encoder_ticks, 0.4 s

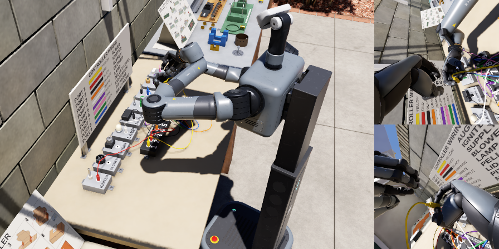R joints 30 18 -15 76 122 -71 -3, 547 24 226, -60 80 4, 79 58 23, 0, tips 16 34 107, 25 55 109, 6 45 64, -14 43 57. L joints 72 52 -69 131 33 -82 31, 537 14 311, 49 37 -79, -61 79 -1, 25, tips 17 -27 123, 25 -68 124, 6 -68 124, -13 -40 66. Torso joints 744. Base. Camera -342 1288 1361, 38 -64 -66, -85 -53 3
2384,2257,1879,2910,3440,1237,2016,0,16,34,107,25,55,109,6,45,64,-14,43,57,2864,2640,1265,3538,2428,1117,2399,25,17,-27,123,25,-68,124,6,-68,124,-13,-40,66,744,0,0,2048

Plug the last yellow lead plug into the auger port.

2382,2259,1878,2915,3439,1241,2019,0,20,45,102,24,47,104,6,45,64,-13,43,57,2870,2631,1266,3530,2439,1127,2382,25,17,-26,123,25,-68,124,6,-68,124,-13,-40,66,744,0,0,2048
